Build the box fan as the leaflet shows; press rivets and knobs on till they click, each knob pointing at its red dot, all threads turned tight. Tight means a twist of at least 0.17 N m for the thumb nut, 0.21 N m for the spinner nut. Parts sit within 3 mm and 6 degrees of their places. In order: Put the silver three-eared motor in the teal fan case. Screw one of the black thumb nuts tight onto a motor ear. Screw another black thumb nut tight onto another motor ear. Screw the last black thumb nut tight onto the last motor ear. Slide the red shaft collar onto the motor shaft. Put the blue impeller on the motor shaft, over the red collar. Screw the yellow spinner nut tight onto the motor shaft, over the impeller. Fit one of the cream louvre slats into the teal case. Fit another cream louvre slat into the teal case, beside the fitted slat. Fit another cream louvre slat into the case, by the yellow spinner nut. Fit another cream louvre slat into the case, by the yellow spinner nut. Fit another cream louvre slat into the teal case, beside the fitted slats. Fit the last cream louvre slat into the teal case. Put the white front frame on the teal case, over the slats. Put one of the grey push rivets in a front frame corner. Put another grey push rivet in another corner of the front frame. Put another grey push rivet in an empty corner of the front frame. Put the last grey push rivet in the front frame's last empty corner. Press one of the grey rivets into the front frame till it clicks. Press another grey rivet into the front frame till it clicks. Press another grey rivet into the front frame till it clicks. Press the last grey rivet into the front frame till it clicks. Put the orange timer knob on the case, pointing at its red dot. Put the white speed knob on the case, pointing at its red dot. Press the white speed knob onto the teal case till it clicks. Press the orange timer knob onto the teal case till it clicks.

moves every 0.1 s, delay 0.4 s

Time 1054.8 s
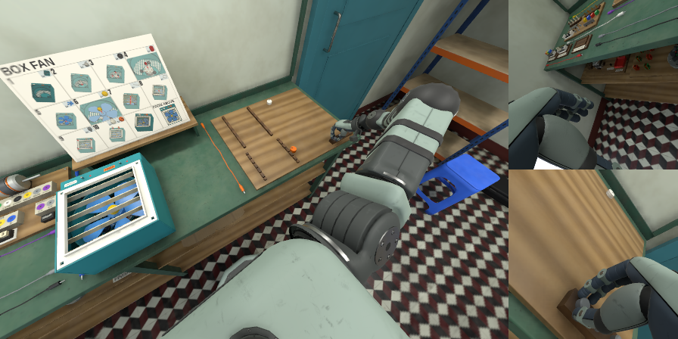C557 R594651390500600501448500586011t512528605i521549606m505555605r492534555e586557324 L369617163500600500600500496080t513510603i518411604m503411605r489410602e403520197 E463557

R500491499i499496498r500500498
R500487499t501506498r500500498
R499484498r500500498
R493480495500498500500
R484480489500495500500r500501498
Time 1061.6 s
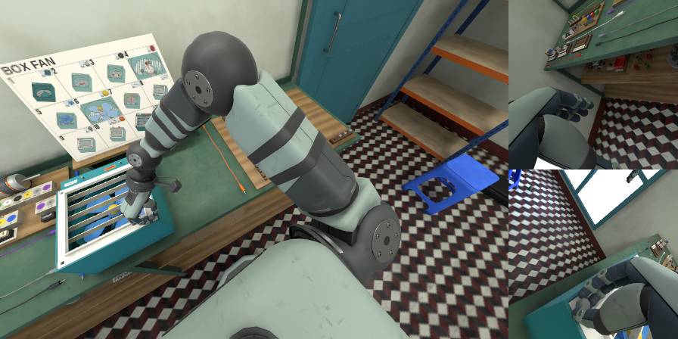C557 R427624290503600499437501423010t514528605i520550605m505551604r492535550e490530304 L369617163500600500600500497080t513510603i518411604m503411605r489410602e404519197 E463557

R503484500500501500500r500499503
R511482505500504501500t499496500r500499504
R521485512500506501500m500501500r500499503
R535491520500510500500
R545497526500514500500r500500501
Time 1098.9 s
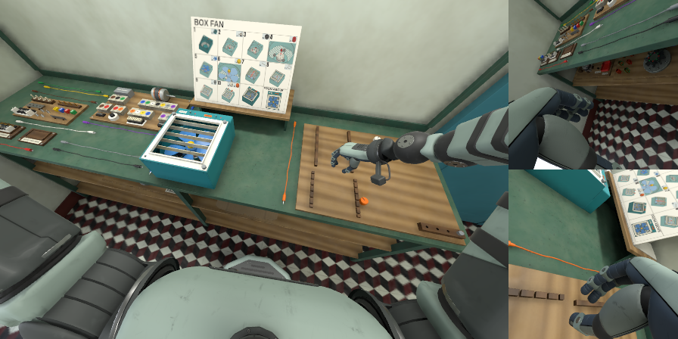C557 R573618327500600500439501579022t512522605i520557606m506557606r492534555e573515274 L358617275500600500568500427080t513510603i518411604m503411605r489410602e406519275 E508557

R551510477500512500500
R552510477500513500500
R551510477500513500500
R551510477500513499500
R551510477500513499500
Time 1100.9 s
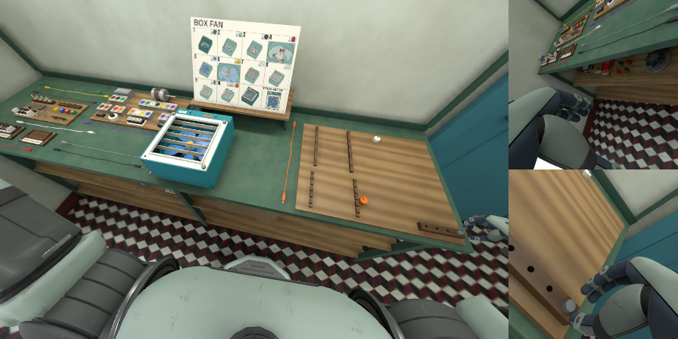C557 R673645283499600500523500597022t512522605i520556606m506556606r492534555e623549242 L358617276500600500568500427080t513510603i518411604m503411605r489410602e406520276 E508557

hold
R498499500
hold
R498499500
hold
hold
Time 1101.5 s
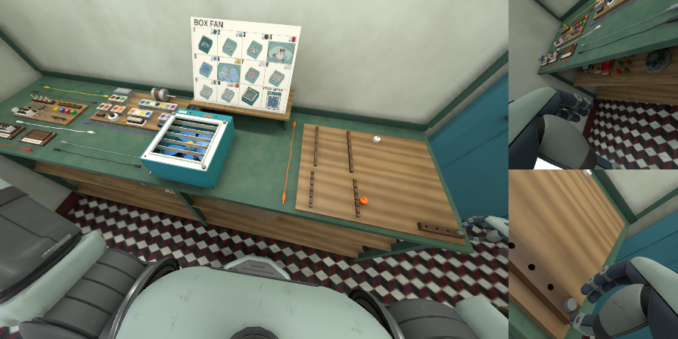C557 R673645283500600500523500597022t512522605i520556606m506556606r492534555e623550242 L358617276500600500568500427080t513510603i518411604m503411605r489410602e406520276 E508557

hold
R500506500
R500512501
R499513501
R499511500
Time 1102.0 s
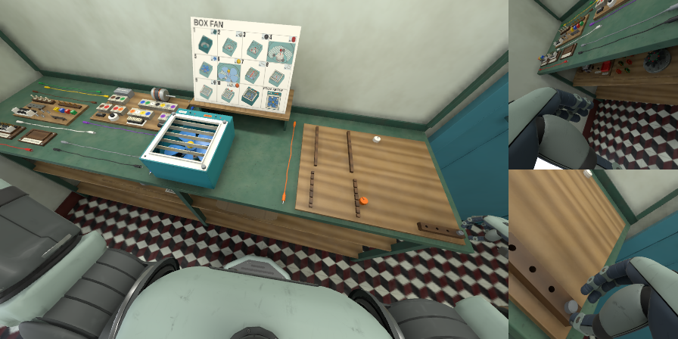C557 R672645283500600500523500597022t512522605i520556606m506556606r492534555e623550243 L358617276500600500568500427080t513510603i518411604m503411605r489410602e406520276 E508557

R500506499
hold
hold
hold
R498500499t500504500i500495500m500496500
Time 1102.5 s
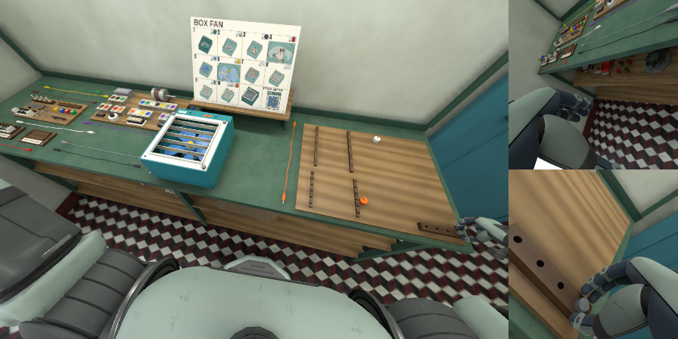C557 R672651284500600500523500597022t512522605i520556606m506556606r492534555e624554242 L358617276500600500568500427080t513510603i518411604m503411605r489410602e406520276 E508557

R498500500500499500500t500506500i500494500m500494500
Ri500493500m500499500
Rt500506499i500493499m500500499
Rt500506499i500498499
Rt500503499i499496499m500497499
Rt501506498i499494498m500495499r500500499
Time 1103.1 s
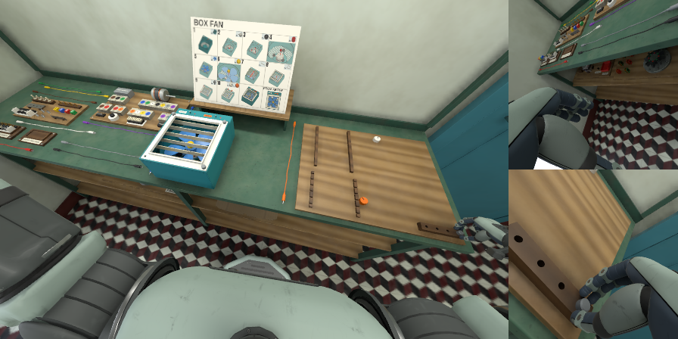C557 R672651284500600500522500598015t513526605i520552606m506554606r492534555e624554242 L358617276500600500568500427080t513510603i518411604m503411605r489410602e406519276 E508557

Rt501507498i499493498r500500497
hold
R499499498i499493498
R499496498r500500498
R499492498r500500498
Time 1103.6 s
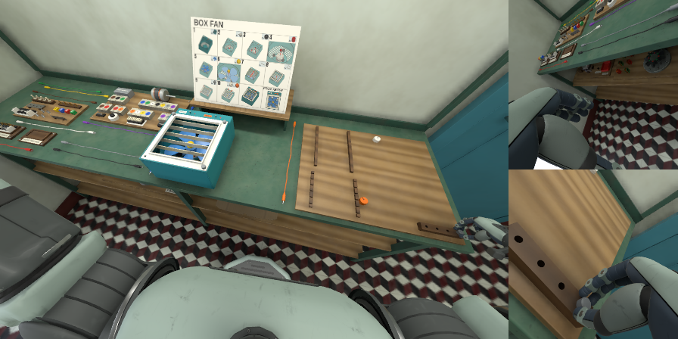C557 R672651284500600500522500598011t513529604i520552606m506552605r492534555e624554242 L358617276500600500568500427080t513510603i518411604m503411605r489410602e406520276 E508557

R499486498i499493498m499496498r500500498
R497482500t500505499i499496499m499496499r500500498
R490479504500499500500t500504499m500497499r500501499
R480477509500497500500i500497499
R466480514500495500500m500498499
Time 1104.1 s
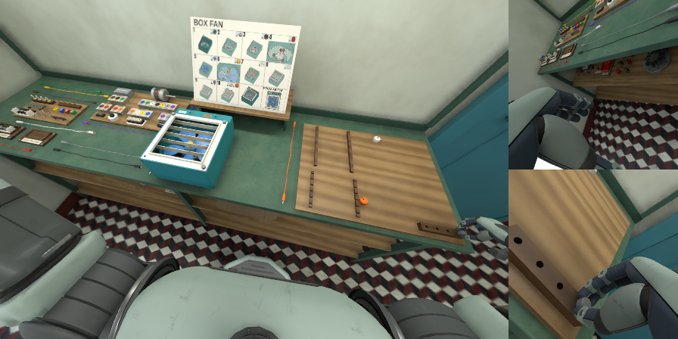C557 R672649283500600500522500598009t513530604i520550606m506552605r492534551e624553242 L358617276500600500568500427080t513510603i518411604m503411605r489410602e406519276 E508557

R454485518500493500500
R448487520500491500500
R448487521500491500500t501507498e479474515
R449487521500492501500t501508497i499497499m500497499
R449487520500492501500r499500499
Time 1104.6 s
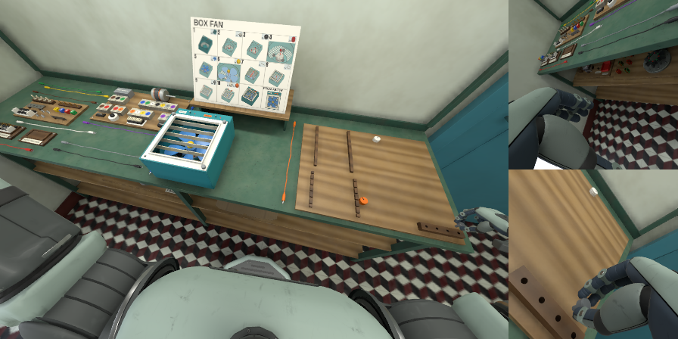C557 R661638288500600500516500599009t512529605i520549605m505551605r492535549e619541247 L358617276500600500568500427080t513510603i518411604m503411605r489410602e406519276 E508557

R449487520500491500500m500496499
R449487521500491500500
R449487521500492500500t500507498
R449487520500492501500t500505499i499497500m500497499
R449487520500491501500r500500501
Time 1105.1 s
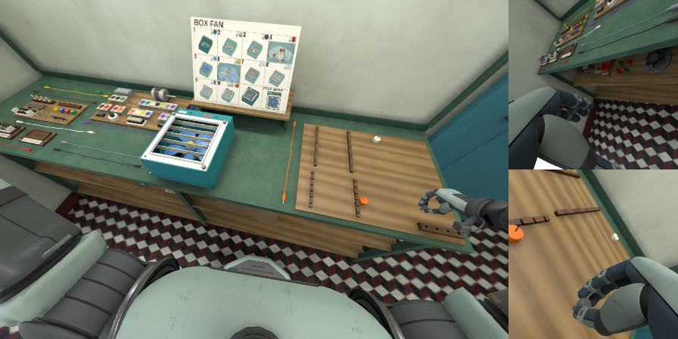C557 R633632300500600500500500600008t513530604i520549605m505552605r492535549e607527256 L358617276500600500568500427080t513510603i518411604m503411605r489410602e406520276 E508557

R450487520500492500500
R450488520500492500500
R449488520500491501500
R449487520500492501500i500498499
R450487520501492500500
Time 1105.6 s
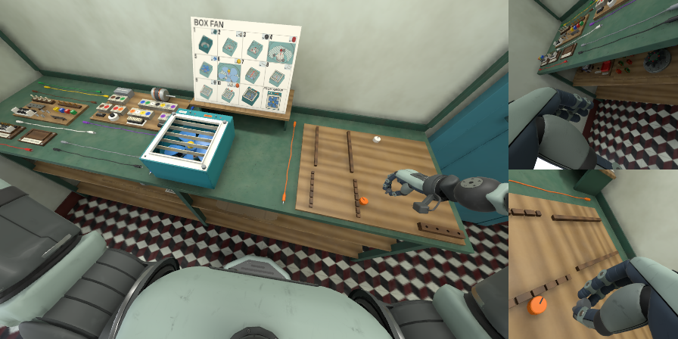C557 R605625312500600500484500599009t512529604i520549606m505551605r491535549e591518264 L358617276500600500568500427080t513510603i518411604m503411605r489410602e406520276 E508557

R450487520501491500500
R450487520500491501500
R450487520500492501500
R452488520500492500500
R460490516500493500500
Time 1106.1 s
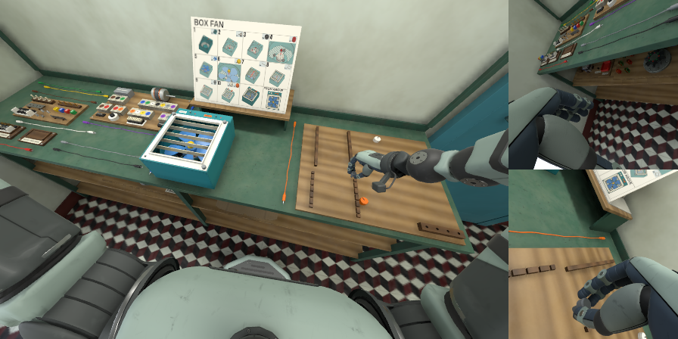C557 R577618323500600500469500595008t512529604i520549606m505551605r491535549e573512269 L358617275500600500568500427080t513510603i518411604m503411605r489410602e406519275 E508557

R470492511500495501500
R485495505
R497498501
R501500499501500500500
hold
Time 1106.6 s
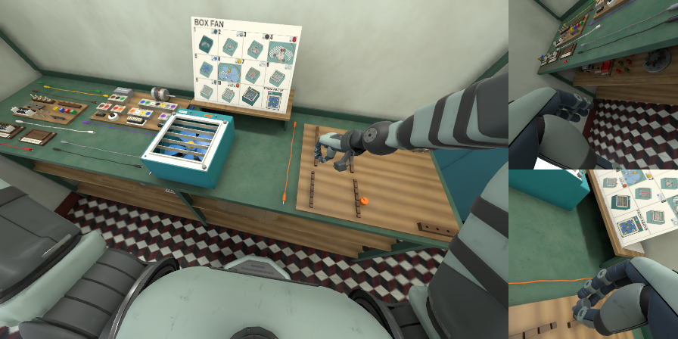C557 R553612334500600500456501590008t512529604i520549606m505551605r491535549e557510271 L358617275500600500568500427080t513510603i518411604m503411605r489410602e407519275 E508557

hold
R501499499
hold
R503499499
R504499498
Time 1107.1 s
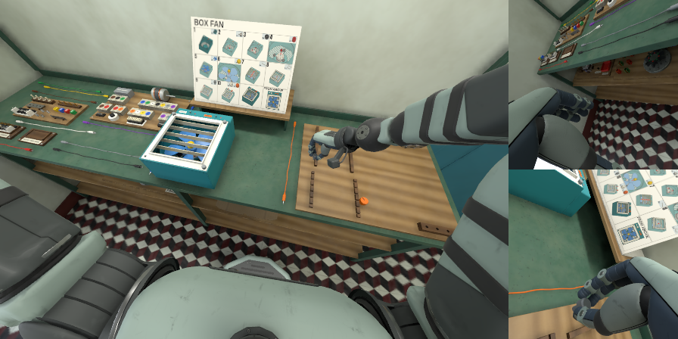C557 R550611335500600500455500589008t512529604i520549606m505551605r491535549e554510271 L358617275500600500568500427080t513510603i518411604m503411605r489410602e406519275 E508557

hold
hold
hold
B501501502
B502507511
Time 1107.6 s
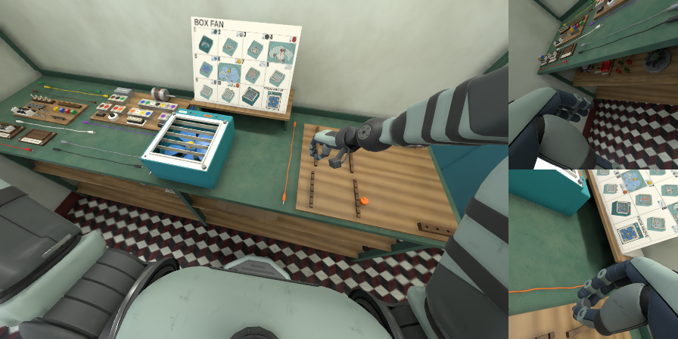C557 R551611335500600500455500589008t512529604i520549606m505551605r491535549e555510271 L358617275500600500568500427080t513510603i518411604m503411605r489410602e406519275 E508557

B505516525
B508526539
B511533552
B513540562
B514544568
B514546571
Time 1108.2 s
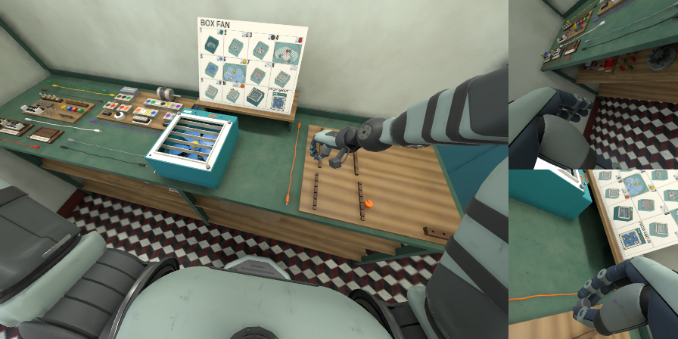C557 R550611335499600500455499589008t512529604i520549606m505551605r491535549e552510271 L357616276500600500568501427080t513510603i518411604m503411605r489410602e404520276 E508557

B513546572
B513545569
R501499498 B512541563
B511535555
B508527543
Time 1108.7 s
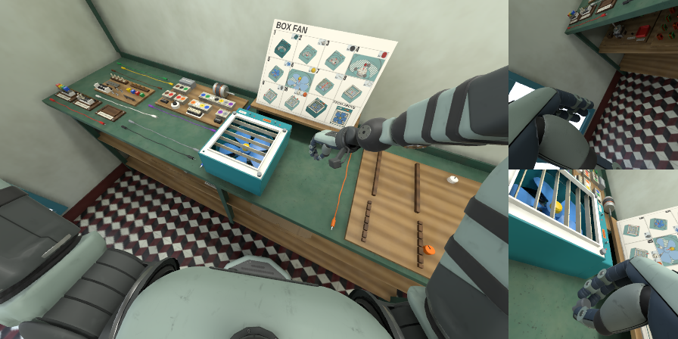C557 R550611334500600500455500589008t512529604i520549606m505551605r491535549e554510270 L358617275500600500568500427080t513510603i518411604m503411605r489410602e406519275 E508557

B506519530
B503509515
hold
hold
hold
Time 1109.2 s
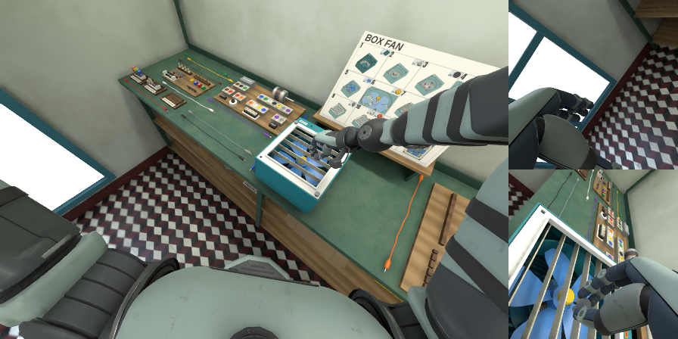C557 R551611334500600500455500589008t512529604i520549606m505551605r491535549e556510270 L359618275501600500568500427080t513510603i518411604m503411605r489410602e408519274 E508557

hold
hold
hold
hold
hold
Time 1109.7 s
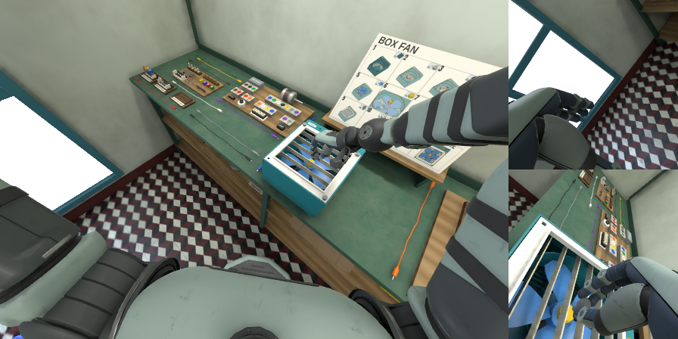C557 R551611335499600500455499589008t512529604i520549606m505551605r491535549e554510271 L358617275500600501568500427080t513510603i518411604m503411605r489410602e406519276 E508557

hold
hold
E491500
E467500
E435500
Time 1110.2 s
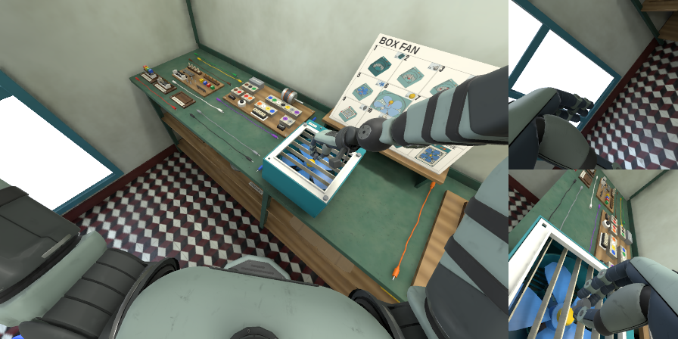C557 R551611335500600500455500589008t512529604i520549606m505551605r491535549e555510271 L358617275500600500568500427080t513510603i518411604m503411605r489410602e406519275 E508557

E402500
E377500
E365500
E367500
E384500
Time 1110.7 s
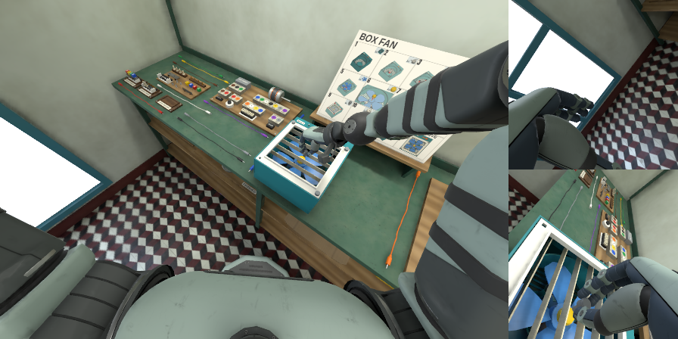C557 R538611340500600500445500583008t512529604i520549606m505551605r491535549e550510277 L354617259500600500576500435080t513510603i518411604m503411605r489410602e402519264 E502557

E413500
E449500
Rt502506498i499497499
hold
hold
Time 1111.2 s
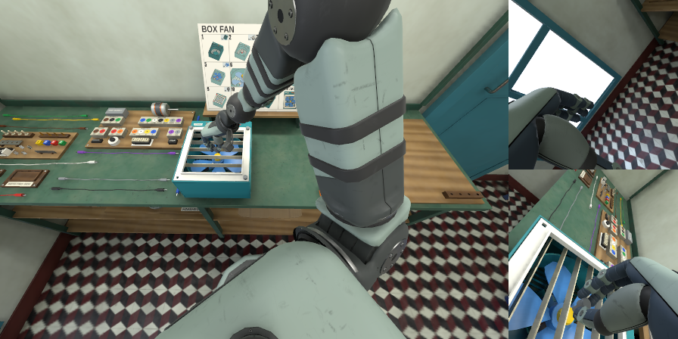C557 R462611340500600500405500530008t512529604i520549606m505551605r491535549e511510298 L370617161500600500600500498080t513510603i518411604m503411605r489410602e404519195 E463557

hold
hold
hold
R492500491500498500500
R482501481500496500500
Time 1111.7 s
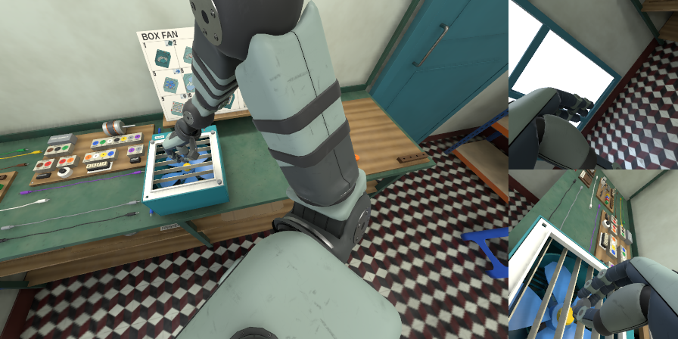C557 R444611332500600500401500513008t513530604i520550606m505551605r491535549e499510299 L385617139500600500599500515080t513510603i518411604m503411605r489410602e412520179 E453557

R474501473500495500500
R469502469500494500500e486505489
R468502467500493500500t500505498e490505495
R468501468500494500500e492506501
R470501469500494501500e491507502
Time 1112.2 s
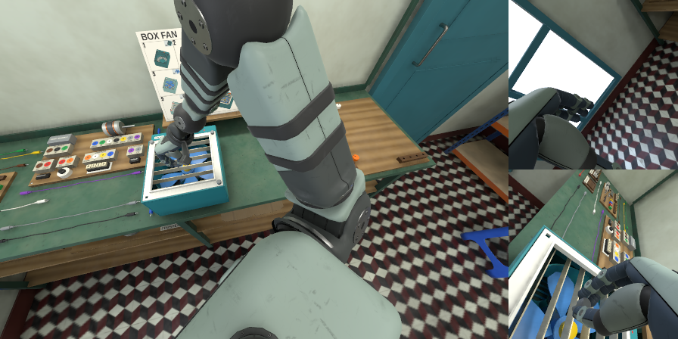C557 R438611326500600500400500509008t513530604i520550606m505551605r491535549e497511297 L385617139500600500599500516080t513510603i518411604m503411605r489410602e412519179 E452557

R473504472500494501500e489509504
R483511482e488511505
R494515493e488511505
R500511498e492507503
Re497503501
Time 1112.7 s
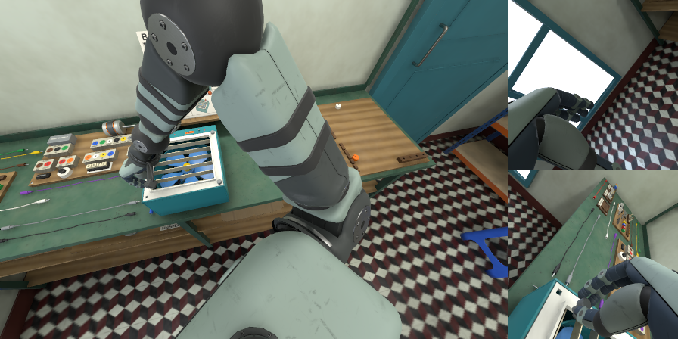C557 R421613309500600500400500497008t513529604i520549606m505551605r491535549e491514294 L385617139500600500599500516080t513510603i518411604m503411605r489410602e412519179 E452557

hold
hold
R502499501498500504500
R502500502497500508500
R503503502498500507500
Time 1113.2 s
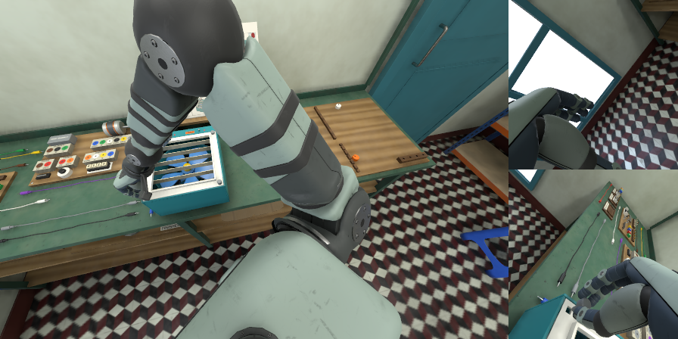C557 R417618306500600500400500495008t513529604i520549606m505551605r491535549e487517296 L385617139500600500599500515080t513510603i518411604m503411605r489410602e412519179 E452557

R503505501499500505500
R502507500t499506499
R501509500
R501510500
R501510500
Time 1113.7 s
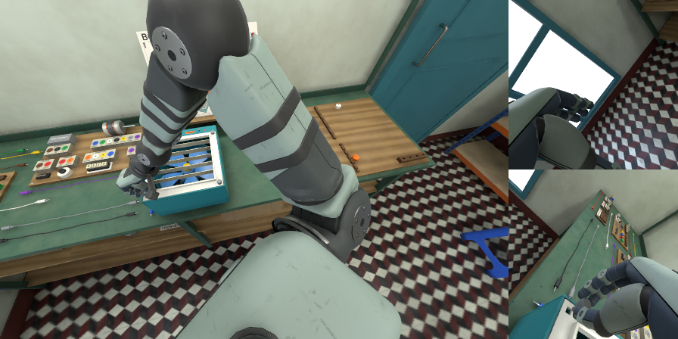C557 R417619306491600497401491495008t513529604i520549606m505551605r491535549e488518299 L385617139500600500599500515080t513510603i518411604m503411605r489410602e412519179 E452557

R501506500
hold
hold
hold
R502500501500499501500t500503499i500499499m500498499
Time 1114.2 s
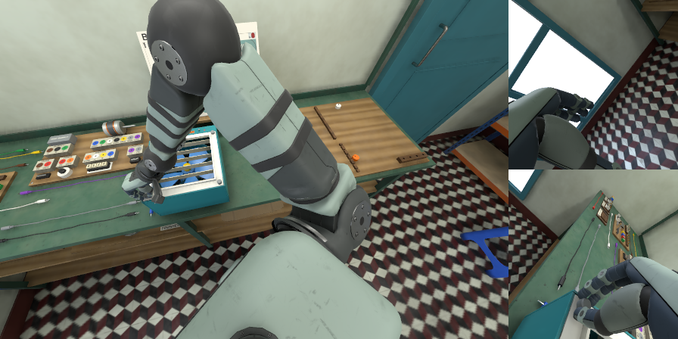C557 R417624306490599497401490495008t512529604i520549606m505551605r491535549e486521302 L385617139500600500599500516080t513510603i518411604m503411605r489410602e412519179 E452557

Rt500501500i500500501m500499500
Rt500499500i500501500m500501500
hold
R501500500t500498500i500501499m500501500
R501499500t500498500m500501500
R501492500t499494500i499505500m500505500
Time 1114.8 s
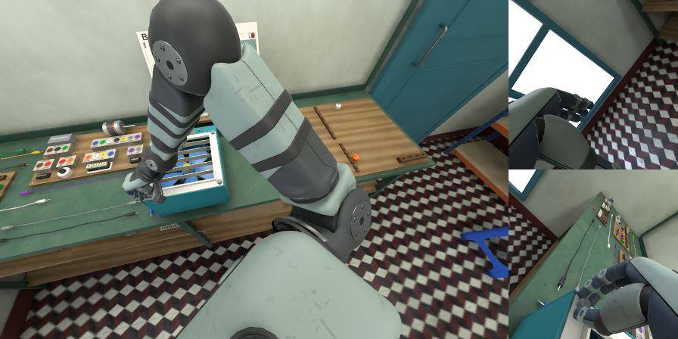C557 R417624306489599497401489494009t512529604i520550606m505552605r491535549e486522303 L385617139500600500599500516080t513510603i518411604m503411605r489410602e412519179 E452557

R501483500t500490500i499508500m500507500r500499503
R502476501501501500500t500493500i500507500m500505500r500499504
R503476502i500503500m500501500r500499504
R502485501501500500500r501500503
hold
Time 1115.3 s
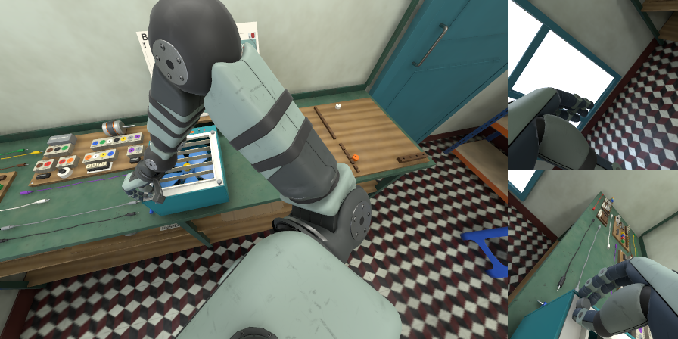C557 R417623306489599497401489494014t512527604i520552606m505554606r491535549e487521302 L385617139500600500599500516080t513510603i518411604m503411605r489410602e412519179 E452557

Rr500500502
Rt501501500
hold
hold
R502499499
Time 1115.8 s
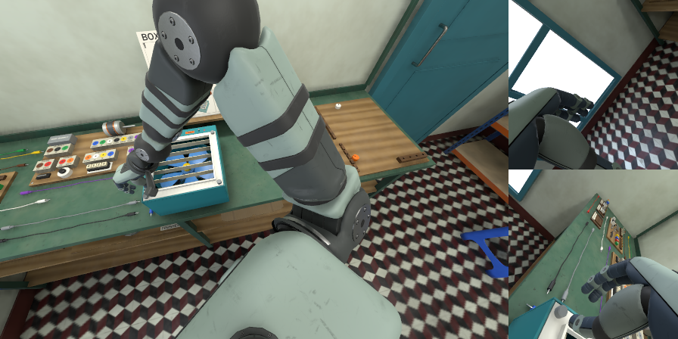C557 R417614307489599499401489495025t512520604i520558606m505558606r492534554e491516299 L385617139500600500599500516080t513510603i518411604m503411605r489410602e412519179 E452557

hold
hold
hold
Rt503501500i500504500m500501500
Rt524513498i501515500m500510502r500499505
